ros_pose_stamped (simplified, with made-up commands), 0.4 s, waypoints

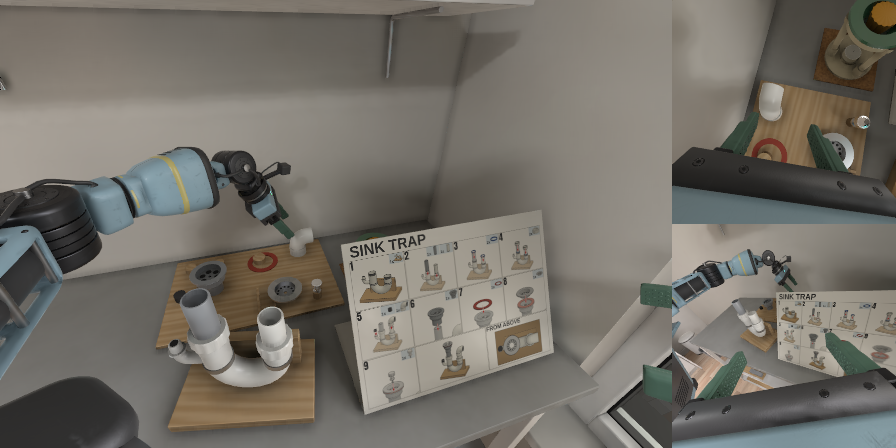R 442 -138 341, 23 89 -40, 96 -27 -4, 110. L 677 438 144, 43 -23 -87, -70 -70 -16, 68. Base. Camera 187 40 547, 75 38 -55, 45 -89 0
right_pose: {position: {x: 0.4423, y: -0.1381, z: 0.3413}, orientation: {x: -0.674, y: -0.495, z: -0.426, w: 0.345}}
right_gripper: {position: 0.1100}
left_pose: {position: {x: 0.6769, y: 0.4384, z: 0.1443}, orientation: {x: 0.886, y: -0.388, z: 0.254, w: 0.019}}
left_gripper: {position: 0.0682}
base: {forward: 0.0000, left: 0.0000, turn_left: 0.000}

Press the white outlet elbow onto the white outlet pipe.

left_pose: {position: {x: 0.7073, y: 0.4475, z: 0.1105}, orientation: {x: 0.896, y: -0.326, z: 0.303, w: -0.001}}
